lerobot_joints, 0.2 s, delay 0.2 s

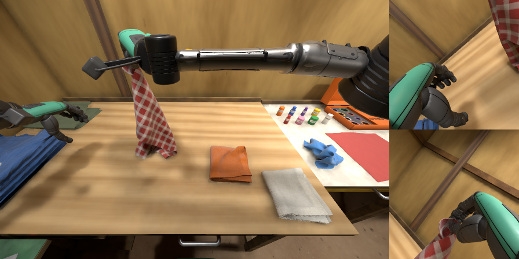R joints 118 15 -95 99 21 -49 89, 577 184 1153, 63 42 -66, 55 37 75, 0, tips 15 48 121, 20 59 126, 4 55 125, -13 51 122, -28 52 109. L joints 32 119 -32 124 84 -22 30, 486 391 979, 24 -2 -97, -97 10 -24, 65, tips 15 -7 124, 21 -87 125, 4 -87 125, -13 -88 122, -28 -89 109. Torso joints 206. Base. Head 0 32. Camera 165 0 1261, 75 0 -66, 0 -100 0
{"right_j1.pos": 118.1, "right_j2.pos": 15.2, "right_j3.pos": -94.7, "right_j4.pos": 98.7, "right_j5.pos": 21.0, "right_j6.pos": -48.6, "right_j7.pos": 89.3, "right_grip.pos": 0, "right_thumb_x.pos": 14.5, "right_thumb_y.pos": 48.1, "right_thumb_z.pos": 121.1, "right_index_x.pos": 19.6, "right_index_y.pos": 58.9, "right_index_z.pos": 125.8, "right_middle_x.pos": 4.3, "right_middle_y.pos": 55.0, "right_middle_z.pos": 125.2, "right_ring_x.pos": -12.5, "right_ring_y.pos": 50.6, "right_ring_z.pos": 121.7, "right_little_x.pos": -27.9, "right_little_y.pos": 52.2, "right_little_z.pos": 109.3, "left_j1.pos": 32.2, "left_j2.pos": 118.5, "left_j3.pos": -32.3, "left_j4.pos": 123.8, "left_j5.pos": 84.2, "left_j6.pos": -21.8, "left_j7.pos": 30.3, "left_grip.pos": 67, "left_thumb_x.pos": 14.9, "left_thumb_y.pos": -7.0, "left_thumb_z.pos": 124.4, "left_index_x.pos": 21.2, "left_index_y.pos": -86.6, "left_index_z.pos": 125.2, "left_middle_x.pos": 4.0, "left_middle_y.pos": -87.0, "left_middle_z.pos": 125.2, "left_ring_x.pos": -12.7, "left_ring_y.pos": -87.9, "left_ring_z.pos": 121.5, "left_little_x.pos": -27.9, "left_little_y.pos": -89.2, "left_little_z.pos": 109.2, "t1.pos": 205.7, "forward.pos": 0.0, "left.pos": 0.0, "turn_left.pos": 0.0, "pan.pos": 0.1, "tilt.pos": 31.6}

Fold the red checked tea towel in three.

{"right_j1.pos": 114.9, "right_j2.pos": 12.9, "right_j3.pos": -96.8, "right_j4.pos": 92.0, "right_j5.pos": 18.4, "right_j6.pos": -43.9, "right_j7.pos": 89.8, "right_grip.pos": 0, "right_thumb_x.pos": 19.4, "right_thumb_y.pos": 71.7, "right_thumb_z.pos": 107.9, "right_index_x.pos": 19.7, "right_index_y.pos": 37.8, "right_index_z.pos": 116.7, "right_middle_x.pos": 4.5, "right_middle_y.pos": 46.3, "right_middle_z.pos": 120.7, "right_ring_x.pos": -12.5, "right_ring_y.pos": 51.0, "right_ring_z.pos": 121.7, "right_little_x.pos": -27.9, "right_little_y.pos": 52.2, "right_little_z.pos": 109.3, "left_j1.pos": 32.1, "left_j2.pos": 118.4, "left_j3.pos": -32.3, "left_j4.pos": 123.8, "left_j5.pos": 84.0, "left_j6.pos": -21.8, "left_j7.pos": 30.4, "left_grip.pos": 68, "left_thumb_x.pos": 15.0, "left_thumb_y.pos": -6.7, "left_thumb_z.pos": 124.4, "left_index_x.pos": 20.4, "left_index_y.pos": -86.7, "left_index_z.pos": 125.2, "left_middle_x.pos": 3.9, "left_middle_y.pos": -87.1, "left_middle_z.pos": 125.2, "left_ring_x.pos": -12.7, "left_ring_y.pos": -87.7, "left_ring_z.pos": 121.5, "left_little_x.pos": -27.8, "left_little_y.pos": -89.3, "left_little_z.pos": 109.5, "t1.pos": 206.1, "forward.pos": 0.0, "left.pos": 0.2, "turn_left.pos": 0.0, "pan.pos": 0.0, "tilt.pos": 31.7}
